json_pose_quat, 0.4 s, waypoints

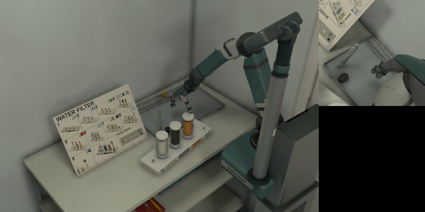R 524 93 165, -17 -3 -99, 97 16 -17, 96, tips 15 -10 123, 24 106 124, 7 106 125. Base. Camera -696 1084 1378, 65 -46 -61, -58 -81 -1
{"arm": {"position": [0.524, 0.093, 0.165], "rotation": [0.057, -0.646, -0.759, 0.065], "gripper": 0.096, "thumb": [0.015, -0.010, 0.123], "index": [0.024, 0.106, 0.124], "middle": [0.007, 0.106, 0.125]}, "base": [0.000, 0.000, 0.000]}

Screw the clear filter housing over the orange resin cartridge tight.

{"arm": {"position": [0.496, 0.102, 0.162], "rotation": [0.051, -0.633, -0.770, 0.061], "thumb": [0.009, -0.006, 0.123], "index": [0.024, 0.106, 0.125]}}
